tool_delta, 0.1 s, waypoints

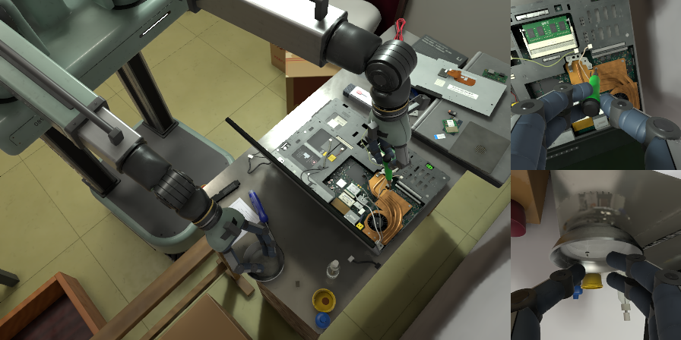R -60 792 220, 61 71 -36, 50 1 87, 20, tips 0 -19 146, 12 18 147, -12 18 147. L 208 691 388, 17 98 -13, 43 -19 -88, 6, tips 0 11 145, 12 -11 146, -12 -14 146. Camera 828, -8 87 48, 100 10 0

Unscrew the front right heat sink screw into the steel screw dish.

R500500501500500500501t500500500i500500500m500500500 L500500504500500481494t500484492i500512495m500514495
